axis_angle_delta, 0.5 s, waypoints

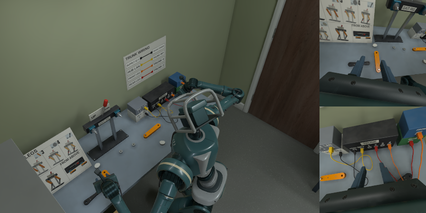R 333 -476 185, 56 -13 -82, -22 -97 0, 39. L 394 364 242, 66 -41 -63, -54 -84 -1, 45. Base. Camera -195 834 1443, 33 -63 -70, -89 -46 -1

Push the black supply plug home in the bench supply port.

right position: 0.0 0.0 0.0; rotation: -0.77 0.33 -0.55 0.2; gripper: 4.0
left position: 0.0 0.0 0.0
base: 0.0 0.0 0.0
